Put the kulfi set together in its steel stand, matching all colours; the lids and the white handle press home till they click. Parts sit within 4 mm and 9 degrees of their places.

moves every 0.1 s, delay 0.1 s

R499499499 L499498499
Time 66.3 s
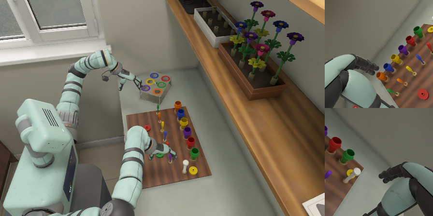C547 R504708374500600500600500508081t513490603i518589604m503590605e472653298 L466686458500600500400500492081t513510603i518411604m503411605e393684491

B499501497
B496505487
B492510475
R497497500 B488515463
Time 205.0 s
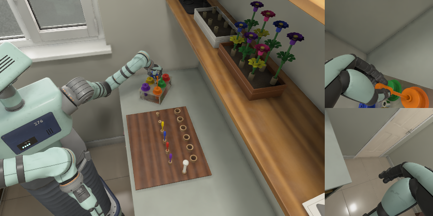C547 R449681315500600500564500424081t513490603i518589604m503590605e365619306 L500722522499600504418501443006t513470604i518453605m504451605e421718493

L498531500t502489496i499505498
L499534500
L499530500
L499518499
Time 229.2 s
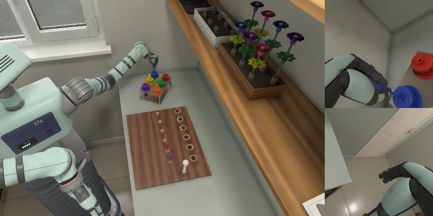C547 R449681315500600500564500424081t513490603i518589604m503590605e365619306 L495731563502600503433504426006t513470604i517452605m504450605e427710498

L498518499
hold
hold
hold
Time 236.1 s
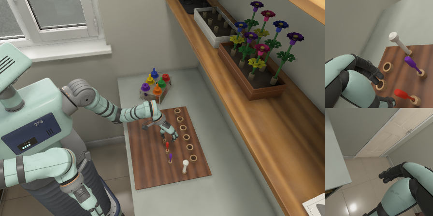C547 R449681314500600500564500424081t513490603i518589604m503590605e365619307 L513736416500600501407499536036t513485605i517436605m503437606e443736457

hold
hold
hold
hold
hold
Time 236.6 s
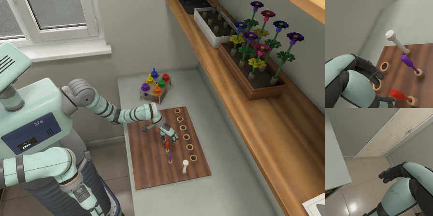C547 R449681314500600500564500424081t513490603i518589604m503590605e365619307 L513738416500600501407500536036t513485605i517436605m503437606e442737456

L498498500
L497497500
hold
hold
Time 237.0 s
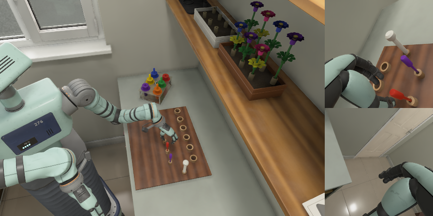C547 R449681314500600500564500424081t513490603i518589604m503590605e365619307 L513738416500600501407500536036t513485605i517436605m503437606e441737456

hold
L499511500t500493500i500506500m500506500
L498522500t500488500i500511500m500512500
L498520500t500487500i500512500m500513500
L498513500t500493500m500506500
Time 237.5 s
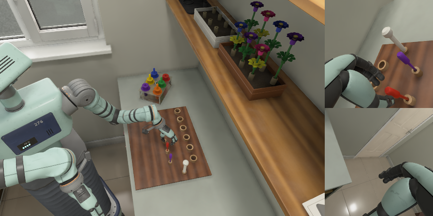C547 R449681314500600500564500424081t513490603i518589604m503590605e365619307 L513743416500600501407500536026t513480605i517441605m503442606e438738457

L498506500t500495499i500504499m500502499
Lt500499500i500502500m500503500
Li500501500m500502500
L499498500t500495498i500504499m500503499
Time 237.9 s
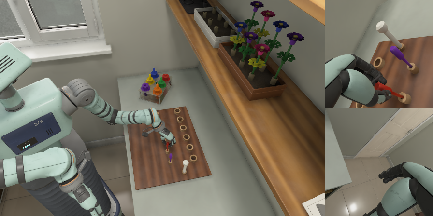C547 R449681314500600500564500424081t513490603i518589604m503590605e365619307 L512747416500600501407500536010t513472604i517449605m503449605e436738457

Lt501489496i500506498m500503498
L499496500
L499484500i500506498m500504498
L499472501t500492498
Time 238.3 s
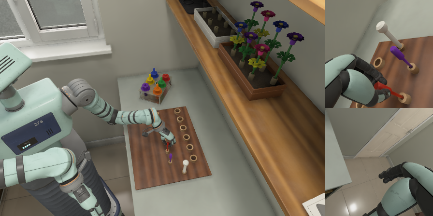C547 R449681314500600500564500424081t513490603i518589604m503590605e365619307 L512747416500600501407500536007t513470604i518451605m503450605e436738457

L499466507499499500500t500493498
L498465516500497500500m501504499e515492503
L498470531500494500500e509492511
L499477544500490500500t501490497e502492520
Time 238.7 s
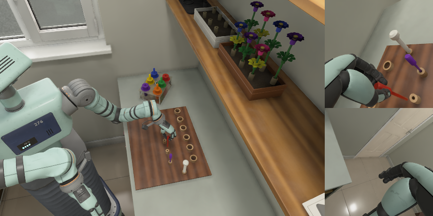C547 R449681314500600500564500424081t513490603i518589604m503590605e365619307 L513734419500600500406500534006t513470604i518452605m503450605e443735458

L499482551500489500500i499506498e498491523
L499483553501489500500m500505498e495491523
L499485553501488500500
L499485552500488500500
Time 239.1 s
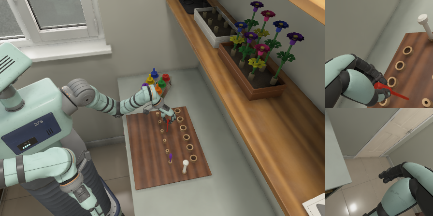C547 R449681315500600500565500424081t513490603i518589604m503590605e365619307 L513725440500600500402500520006t513470604i518452605m504450605e442732467

L499485552500488500500
L499485553501488500500e497490517
L498486553501488500500e498491514
L498486553501488500500e498490515
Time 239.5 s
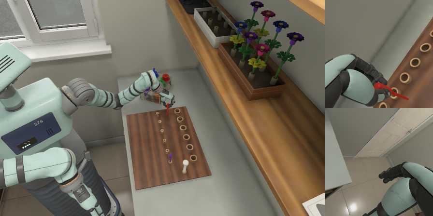C547 R449681314500600500565500424081t513490603i518589604m503590605e365619306 L513719463500600499400500502006t513470604i518452605m503450605e440727477

L499487553501488500500e499489514
L499487553501489500500e501489512
L499487553501488500500
L499488553501488500500
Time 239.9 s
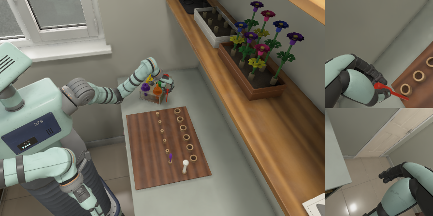C547 R449681314500600500565500424081t513490603i518589604m503590605e365619306 L514714487500600499401499484006t513470604i518452605m503450605e440722483

L499488553501488499500
L499489553501488499500
L499489553501488500500e508484510
L499489554501488500500e509482510
